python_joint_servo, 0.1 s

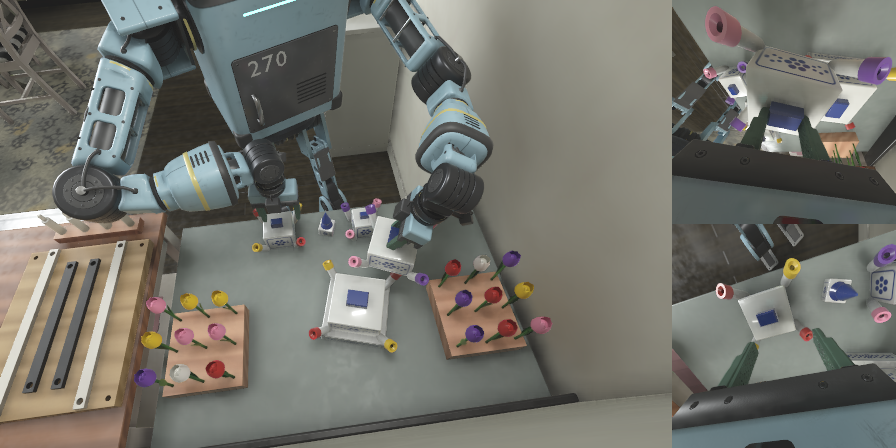R joints 70 46 -92 129 -121 85 -68, 283 -167 145, -1 0 -100, 45 89 0, 77. L joints 79 4 -64 52 79 -96 -94, 521 14 224, -27 -24 -93, 67 -74 0, 41. Torso joints 503. Base. Camera 772 -265 853, -47 25 -85, 52 86 -3
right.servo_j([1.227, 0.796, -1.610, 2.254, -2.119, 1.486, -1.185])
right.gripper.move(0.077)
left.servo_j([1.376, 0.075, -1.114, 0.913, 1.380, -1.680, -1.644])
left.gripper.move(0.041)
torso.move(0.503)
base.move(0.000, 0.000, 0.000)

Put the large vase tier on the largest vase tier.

right.servo_j([1.161, 0.823, -1.670, 2.309, -2.231, 1.463, -1.173])
left.servo_j([1.362, 0.078, -1.090, 0.950, 1.359, -1.638, -1.464])
left.gripper.move(0.001)
